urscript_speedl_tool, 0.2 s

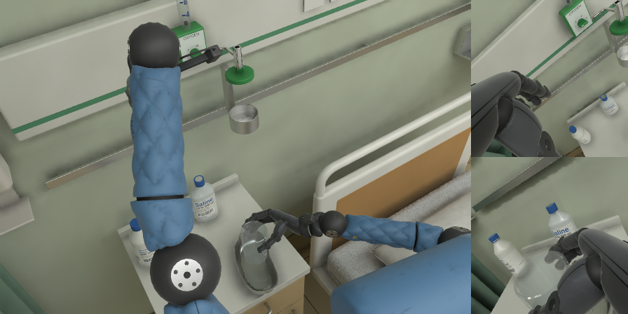R -34 993 703, -83 40 -39, -42 0 91, 66, tips 17 6 124, 27 88 125, 6 89 124, -16 87 121. L -175 479 617, 0 100 0, 50 0 -86, 96, tips 17 13 122, 29 -106 123, 6 -107 125, -18 -107 121. Camera 1955, -6 69 72, 100 9 0

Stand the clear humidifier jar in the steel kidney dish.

speedl(in_tool([-0.011, -0.003, 0.005, 0.00, 0.00, 0.00]), a=5) # right
rq_move(117) # right
set_thumb([0.000, -0.011, 0.005]) # right
set_index([0.000, 0.005, 0.000]) # right
set_middle([0.000, 0.005, 0.003]) # right
set_ring([0.000, 0.005, 0.000]) # right
speedl(in_tool([0.000, 0.000, 0.000, 0.00, 0.00, 0.00]), a=5) # left
rq_move(0) # left
set_thumb([0.000, 0.000, 0.000]) # left
set_index([0.000, 0.000, 0.000]) # left
set_middle([0.000, 0.000, 0.000]) # left
set_ring([0.000, 0.000, 0.000]) # left
